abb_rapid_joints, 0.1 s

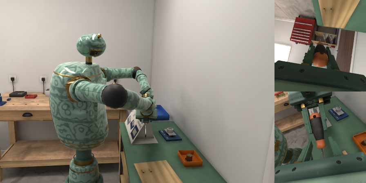R joints 107 53 -120 123 135 -29 136, 379 -73 264, 1 79 -62, 100 -2 0, 48. L joints 97 39 -110 118 126 -19 143, 380 -27 274, -1 -87 -50, 100 -1 0, 32. Torso joints 428. Base. Camera 343 -1260 686, -2 98 -21, 100 2 4
T_ROB_R: MoveAbsJ [107.1,53.1,-119.8,122.6,135.5,-29.5,135.6], vmax, fine, tool0;
T_ROB_R: g_MoveTo 47.6;
T_ROB_L: MoveAbsJ [96.9,39.1,-109.8,117.8,125.7,-19.3,143.4], vmax, fine, tool0;
T_ROB_L: g_MoveTo 31.6;
Set_torso [428.0];
Set_base [0.0,0.0,0.0];

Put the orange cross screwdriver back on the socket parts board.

T_ROB_R: MoveAbsJ [106.8,52.3,-120.2,122.6,134.4,-28.2,135.9], vmax, fine, tool0;
T_ROB_L: MoveAbsJ [96.8,39.1,-109.7,117.8,125.8,-19.5,143.4], vmax, fine, tool0;
T_ROB_L: g_MoveTo 0.0;
